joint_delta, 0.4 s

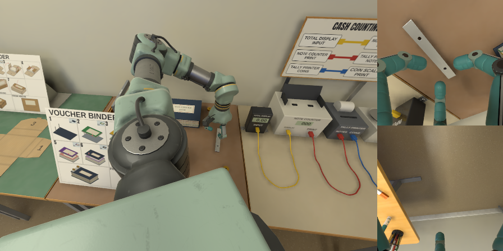R joints 38 106 -57 81 -100 89 105, 245 -708 199, 0 0 -100, 90 44 0, 142, tips 0 -101 134, 88 51 134, -88 50 134. L joints 93 87 -121 107 -120 75 147, 330 511 56, 0 0 -100, -82 57 0, 42, tips 0 29 133, 25 -15 133, -25 -14 133. Torso joints 408. Base. Head 72 47. Camera 48 75 642, 21 64 -74, 95 -32 0

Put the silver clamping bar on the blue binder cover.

R501501498501501499500500i499499500m500500500 L491470509497502501580501t500500500i500500499m500500500 B500500500 E499500
